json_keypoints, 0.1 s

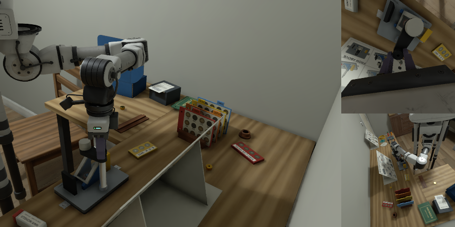R 399 -356 154, 0 0 -100, 33 94 0, 27. Base. Camera 271 -954 606, 42 77 -48, 89 -44 9
{"arm": {"points": [399.1, -355.6, 273.6, 391.6, -378.0, 153.6, 407.0, -333.7, 153.5]}, "base": [0.0, 0.0, 0.000]}

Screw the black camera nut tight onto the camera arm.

{"arm": {"points": [399.4, -355.7, 273.6, 392.2, -362.6, 153.6, 407.6, -349.8, 153.6]}, "base": [-0.1, 0.0, 0.000]}
